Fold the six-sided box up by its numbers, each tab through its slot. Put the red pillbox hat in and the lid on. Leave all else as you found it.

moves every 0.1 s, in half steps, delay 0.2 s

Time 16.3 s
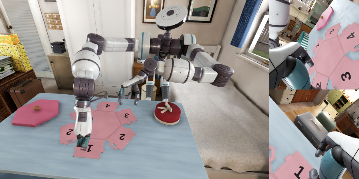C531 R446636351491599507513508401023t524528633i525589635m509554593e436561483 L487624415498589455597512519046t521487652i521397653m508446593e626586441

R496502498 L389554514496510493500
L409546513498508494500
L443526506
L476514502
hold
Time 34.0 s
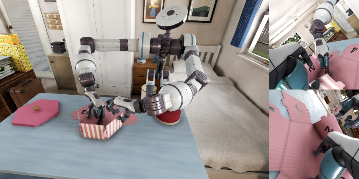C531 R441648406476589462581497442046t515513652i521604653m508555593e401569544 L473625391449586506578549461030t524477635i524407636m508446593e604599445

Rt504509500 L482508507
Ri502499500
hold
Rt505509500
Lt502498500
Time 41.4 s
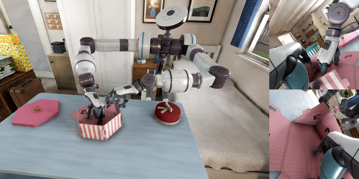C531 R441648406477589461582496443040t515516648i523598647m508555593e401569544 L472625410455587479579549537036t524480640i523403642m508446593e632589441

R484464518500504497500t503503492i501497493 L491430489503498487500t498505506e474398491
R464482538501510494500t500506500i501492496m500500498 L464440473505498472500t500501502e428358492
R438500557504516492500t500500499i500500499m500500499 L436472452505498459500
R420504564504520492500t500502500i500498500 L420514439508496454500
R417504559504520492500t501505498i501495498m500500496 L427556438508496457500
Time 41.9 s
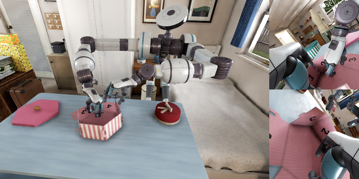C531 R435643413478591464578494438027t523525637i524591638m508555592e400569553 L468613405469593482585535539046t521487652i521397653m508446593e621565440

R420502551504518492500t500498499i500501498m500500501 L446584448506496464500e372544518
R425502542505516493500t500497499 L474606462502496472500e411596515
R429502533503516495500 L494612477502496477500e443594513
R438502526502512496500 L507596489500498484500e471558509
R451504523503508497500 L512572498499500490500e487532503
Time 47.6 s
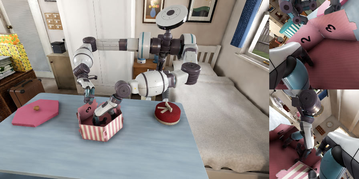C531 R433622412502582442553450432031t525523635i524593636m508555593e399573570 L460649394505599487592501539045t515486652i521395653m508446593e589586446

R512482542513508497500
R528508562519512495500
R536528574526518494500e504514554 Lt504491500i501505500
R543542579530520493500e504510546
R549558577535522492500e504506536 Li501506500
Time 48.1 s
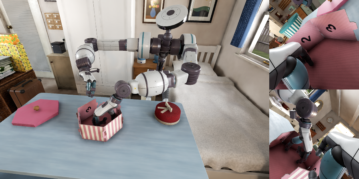C531 R437619425500588452546457422030t524523635i524593636m508555593e399576581 L460649394505599487592501539045t514486651i522395653m508446593e589586446

R554576574539524491500
R556582568539526491500
R554586562536524490500 Li501506501
R548576551530520493500
R538560539523514494500
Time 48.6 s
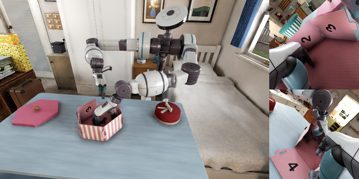C531 R451636446500598480525481405031t524523635i524593636m508555593e400578586 L459649395504599487592501539044t514485651i522396653m508446593e589586446

R521534522515508496500 Li500506500
R505516506
hold
Lt505491501
hold
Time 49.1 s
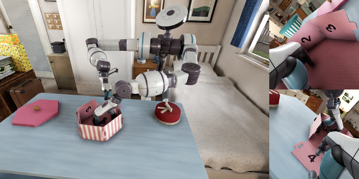C531 R456644452502600491518491402031t524523635i524593636m508555593e400577584 L459649395504599487592501539043t514485651i521397653m508446593e590586446

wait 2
R496506493 Lt505492500
hold
R496506493
Li500504500
Lt504493500
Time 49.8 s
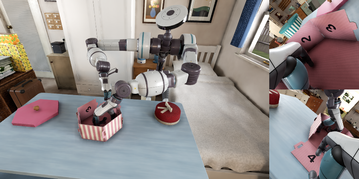C531 R456644452502600491519491402031t524523635i524593636m508555593e400577584 L459649395504599487592501539042t514484652i521398653m508446593e589586446

hold
R499506496 Li501503500
R502516493 Li501503500
R505528491500502500500
R505534491 Lt505494500
R504532492502504499500
R502530493
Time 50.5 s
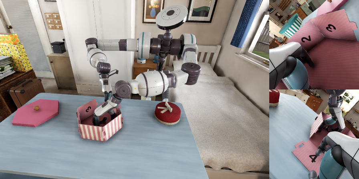C531 R457648451501600491518491402031t524523635i524593636m508555593e399577582 L459649395504599487592501539042t514484651i521397653m508446593e589586446

R499530493 Li500503500
R497522487
R495512478 Lt504494501i500502500
R494510477
R493510480t499499501 Lt505495501
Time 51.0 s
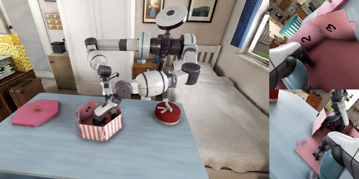C531 R458652449502600491516491402030t524523634i524593636m508555593e399576578 L459649395504599487592501539042t514484651i521397653m508446593e590586446

R494502484498500501500
R494496487496500501500t498500501 Lt505496500
R495488488494500499500 Li501503500
R497480490490500498500t498502500 Lt505497500
R497466490487498497500t498503499 Lt505497501
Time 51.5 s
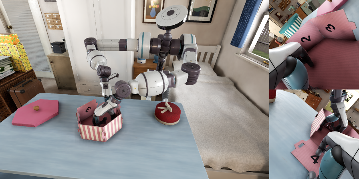C531 R457651447501599490516490402033t525520636i524593636m508555593e399576577 L459649394504599487592501539042t514483651i521397653m508446593e589586446

R495456488482498497500 Li502503501
R493446480478500495500t499504498
R494440471475500495500t499504498e502502524 Lt506498501
R491440461473500496500 Lt506499501
R490448454472500495500t499503498
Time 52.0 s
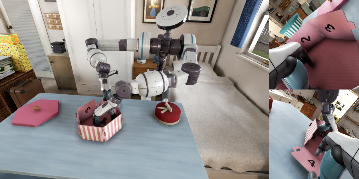C531 R457638443504597474516474405032t524522636i524593636m508555593e400578584 L460649394504599486592502539041t513483651i521397653m508446593e590586446

R488458445472500495500 Lt506500501i502503500
R487468441472500495500 Lt507501501
R488478442478500495500
R488484445485500497500 Lt507501501i502502500
R490490451492500499500t500500501 Lt507501501
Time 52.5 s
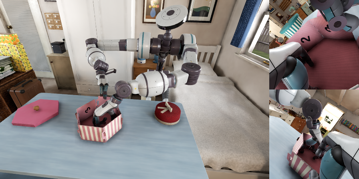C531 R455627431508588454515453413029t523525634i524593636m508555593e399577582 L459649394504599486592502539041t513483651i521398653m508446593e590586446

R491494455t501499501
R493498464 Lt507502501
R493502470 Li501501500
R494504477 Lt507502501
R495504481t500499500
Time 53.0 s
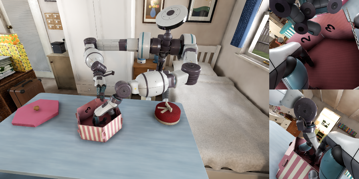C531 R453625421508587451515450415030t524524635i524593636m508555593e399574574 L459649394504599486592502539041t513484651i522398653m508446593e590586446

Lt507503501
R497506487t499500500 Li501501500
hold
Rt499502500 Lt508504502i500500501
hold
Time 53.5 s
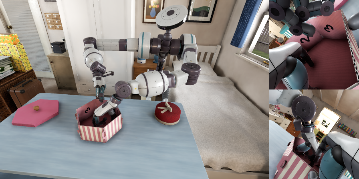C531 R453624420508587451514450414032t524522635i524593636m508555593e399574572 L459649394504599486592502539041t513483651i522397653m508446593e590586446

R499504498 L500524500t509504502
R501498510t500502500 L500518500t509505501
R501482517 L500502500
R501456517t501500500 L500478500
R494446515500498500500t500499500 L497452503500498503500t506504501i500499500e506472495
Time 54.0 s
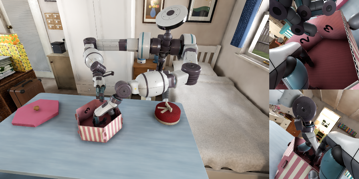C531 R453623421508587451514450415030t524524635i524593636m508555593e399575574 L460649394504599487592501538042t516485652i522398654m508446593e590586446

R482456515498496501500 L491428502497496505500t502501500e503460495
R462468516497492503500 L494418505495496507500e510458494
R443474516497490505500 L501404507494494508500t500499500e521450490
R434476511495488507500 L519398513492494509500t499500500e542446485
R428480508495486507500 L542400519491492511500e568448482
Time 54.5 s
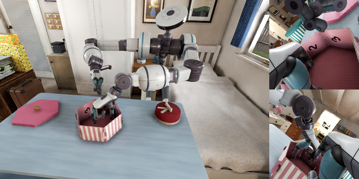C531 R446613425509586450519449416031t524523635i524593636m508555593e400577582 L458632395500599484591506541046t522488652i522397654m508446593e593577444

R430488504497486505500e501498517 L566416529491492511500t499500500e595458483
R436498501497488505500 L582440536492492509500t499500500e608470485
R446506501497492505500 L583462537492494509500e603482489
R459512503498494504500 L572484533495496507500
R473512505 L549494524497496503500
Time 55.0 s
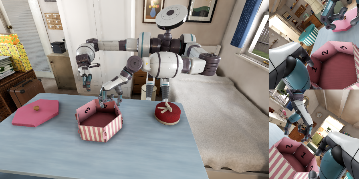C531 R430610426510585447530447421031t524523635i524593636m508555593e400578587 L474612401493597475587518546046t521487652i522397654m508446593e615567440

L523500512500498500500
R494504499500500500500
hold
hold
hold
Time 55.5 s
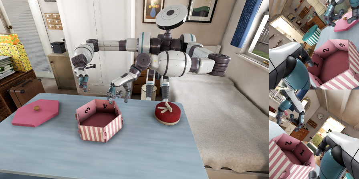C531 R426612427510584447532447421031t524523635i524593636m508555593e400579588 L480611404491596474586521547046t521487652i522397654m508446593e623567440

hold
R501500502
R504498505
hold
hold
hold
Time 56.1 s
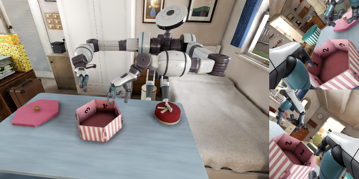C531 R427612427510584447532447421031t524523635i524593636m508555593e400579588 L480611404492596474586520547046t521487652i522397654m508446593e623567440

Li500499500
Lt500504501i501494501m500500508
Lt500513502i503486502m499490533
Lt501519501i506479500m497459554
Lt501519499i507481499m498433550
Lt501514497i503489498m499442526
Lt500507498i502495499m500466507
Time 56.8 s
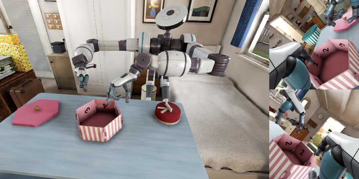C531 R427611427510584447532447421031t524523635i524593636m508555593e400579588 L480611404492596474586520547082t521503654i526378655m507423640e623567440

Lm500484500
hold
Ri500500501 Lt500501500m500495499
Rt501497505i500505507m500500506
Rt500487514i501517516m499507528
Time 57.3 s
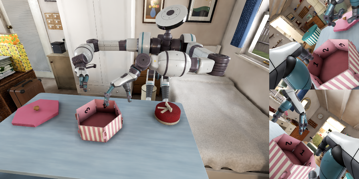C531 R427611427510584447532447421031t524523635i524593636m508555593e400579588 L480611404492596474586520547119t521513652i529370653m506371655e623567440

Rt500474517i502529516m497536553
Rt499469511i505528508m496564551
Rt498477503i505514502m496560530
Rt498489499i504506499m502541508
Rm502519500
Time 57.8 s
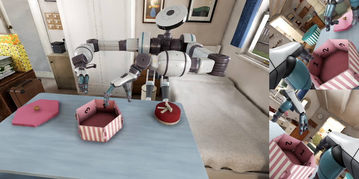C531 R427612427510584447532447421101t523493653i527626654m504601652e400579588 L480611404492596474586520547119t521514652i529370653m506370654e623567440

hold
hold
hold
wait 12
R466508497503500510500t499502500i500498500m500497500 L534502506497502497500t500492502i500505501m500503500
R428514492505502522500t499506501i500495500m500493500 L570504512493504495500t500488502i500509501m500506500
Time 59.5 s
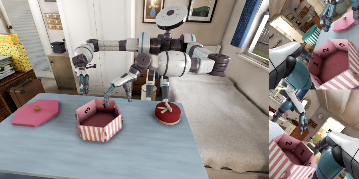C531 R427612427510584447532447421119t522486652i530627654m506630654e400579588 L480611404492596474586520547119t521514652i529370653m506370654e623567440

R397520489507502530500t500508501i500492500m500490500 L603506518492506494500t500486501i500511501m500509500e599488506
R386522491510502534500t500510501i500495499m500489500 L617506525492508491500t500488500i501510500m500510500
R377524493510504534500t500510500m500489500 L625506528491508489500t500490500i501510500m500511500
R373522494508504535500t500511500i500496499m500489500 L625508531491508489500t500490500i500510500m500511500e616492523
R371522496508504535500t500511500i500493499m500490500e496486477 L625510531491508486500t500490500i500511500m500511500e615486529
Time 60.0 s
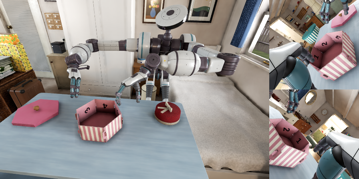C531 R405616426491587452541459418100t522497653i530616655m506618654e400578584 L501612408495595468589519542094t522497653i530384655m506381654e646566442

R372524497510504534500t500511500i500490499m500490500 L625510534491508486500t500489500i500511500m500511500e613482536
R372524497507504530500t500511500i500490500m500489500 L625510534491508486500t500490500i500511500m500511500e613488541
R371526496507502528500t500510500i500490500m500489500 L625516534493508488500t500491500i500511500m500511500e609496547
R373528494506502526500t500510500i500489500m500495500 L623520535493508488500t500492500i500511500m500511500e613498554
R379528492508504525500i500495500m500495500 L618522535491508489500t500492500i500511500m500511500e610500559
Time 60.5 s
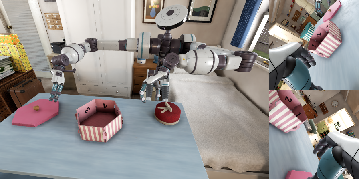C531 R371622425467585458548477415068t522514653i530604655m506601654e399575577 L533615416501591459593514534061t522482653i530402655m506398654e675564451

R398524494505504522500t500502500i500495500m500496500 L600518529492506491500t500491500i500505500m500511500e590498555
R422518494503502516500t500502500i500497500 L578518521496504493500t500498500i500504500m500505500
R455510496t500504500i500496500m500499500 L543510511t500497500i500502500m500504500
R482508500t499500500i500499500 Li500503500m500501500
Rt500502500i500498500m500499500 Lt500493498i500506499m500503499
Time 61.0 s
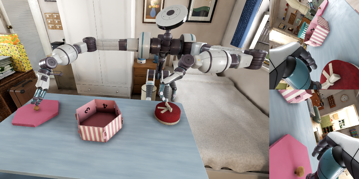C531 R346627424453580462549489414052t521522653i529594654m506593654e399571568 L558619423505588453596509528039t521472654i530413655m506413654e695564464

Rt500499500i501500500m499500500 Lt500498500i500501500m500501500
Li500499500
Ri500501500
hold
R500500497m501500500 L502500499i500499500
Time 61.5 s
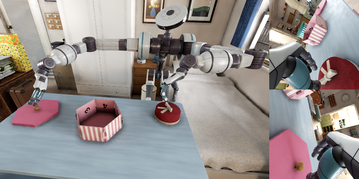C531 R345628424452579462549489414050t521523653i530593655m505593654e399572568 L558619423505588454596509528033t521469653i530416655m506415654e695564463

hold
L502498499
hold
hold
hold
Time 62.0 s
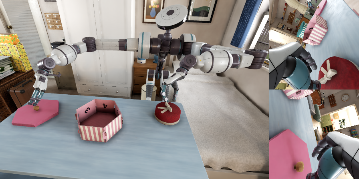C531 R345628423452579462549489414050t521523653i530593654m506593654e399571568 L559619423505588454596509528034t521469654i530415655m506415654e695564464

L500524500
L499544498
R500500500 L497556500
L499548498
L498538501
L500526500e496510498
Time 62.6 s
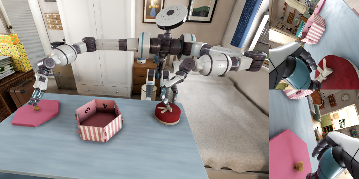C531 R345628423452579462549489414050t521523653i530593654m506593654e399571568 L558627422506588454596509528034t521469654i530415655m506415654e695570463

L500514500
L500506500
hold
hold
hold
